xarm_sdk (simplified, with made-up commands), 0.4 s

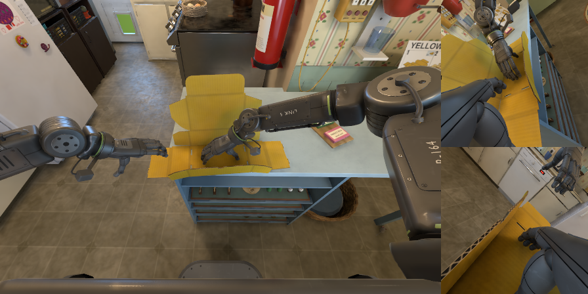R 485 1 813, 0 0 -100, -12 99 0, 81, tips 13 -20 97, 18 99 98, 3 100 99, -11 100 96, -24 97 79. L 413 230 897, 0 0 -100, -49 87 0, 81, tips 13 31 89, 18 -110 90, 4 -111 91, -10 -111 88, -26 -105 70. Base. Head 0 52. Camera 148 3 1343, 60 0 -80, 0 -100 0
right.set_servo_cartesian([485.2, 0.9, 813.5, -179.9, -0.2, -173.2])
right.set_gripper_position(850)
right.move_thumb(12.9, -20.3, 97.5)
right.move_index(17.9, 98.9, 98.0)
right.move_middle(3.3, 99.7, 99.3)
right.move_ring(-10.6, 99.7, 96.1)
right.move_little(-23.5, 97.2, 78.6)
left.set_servo_cartesian([412.7, 229.6, 897.4, -180.0, 0.0, -150.7])
left.set_gripper_position(850)
left.move_thumb(12.7, 31.3, 88.8)
left.move_index(17.6, -109.8, 89.7)
left.move_middle(3.8, -110.6, 90.9)
left.move_ring(-10.4, -111.4, 87.9)
left.move_little(-25.9, -105.2, 69.6)
base.move(0.0, 0.0, 0.0)
head.move(0.1, 52.1)

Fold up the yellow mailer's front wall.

right.set_servo_cartesian([443.1, 3.5, 812.5, -180.2, -0.2, -173.3])
right.move_thumb(12.9, -20.3, 97.4)
right.move_index(17.8, 98.8, 98.4)
right.move_middle(3.4, 99.8, 99.1)
right.move_ring(-10.5, 99.7, 96.4)
right.move_little(-23.4, 96.5, 79.1)
left.set_servo_cartesian([412.5, 229.2, 897.0, -180.0, 0.0, -150.7])
left.move_thumb(12.9, 31.4, 88.7)
left.move_index(18.1, -110.5, 89.6)
left.move_middle(3.7, -110.7, 90.9)
left.move_ring(-10.4, -111.7, 87.6)
